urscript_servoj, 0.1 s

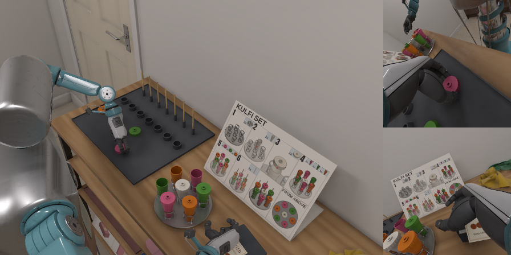R joints 33 80 -55 120 -12 -11 156, 479 -249 145, 31 84 -44, 94 -35 0, 29, tips 15 16 124, 15 77 125, 6 44 74. L joints 70 76 -91 104 117 -52 -78, 369 312 23, 0 0 -100, -4 100 0, 42, tips 15 -18 125, 21 -75 126, 4 -75 125. Torso joints 338. Base. Camera 99 -749 1083, 37 65 -67, 87 -49 1
servoj([0.5683, 1.3994, -0.9612, 2.1015, -0.2013, -0.1840, 2.7278]) # right
rq_move(178) # right
set_thumb([0.015, 0.016, 0.124]) # right
set_index([0.015, 0.077, 0.125]) # right
set_middle([0.006, 0.044, 0.074]) # right
servoj([1.2244, 1.3206, -1.5815, 1.8196, 2.0361, -0.9034, -1.3528]) # left
rq_move(143) # left
set_thumb([0.015, -0.018, 0.125]) # left
set_index([0.021, -0.075, 0.126]) # left
set_middle([0.004, -0.075, 0.125]) # left
set_torso([0.338])
set_base([0.000, 0.000, 0.0000])

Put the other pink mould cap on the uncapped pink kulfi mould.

servoj([0.5689, 1.4002, -0.9613, 2.1014, -0.2008, -0.1832, 2.7283]) # right
set_index([0.015, 0.078, 0.125]) # right
servoj([1.3013, 1.2821, -1.6307, 1.8495, 2.0030, -0.8770, -1.2424]) # left
rq_move(182) # left
set_thumb([0.016, -0.031, 0.123]) # left
set_index([0.020, -0.065, 0.124]) # left
set_middle([0.004, -0.071, 0.124]) # left
set_base([0.000, 0.000, -0.0005])
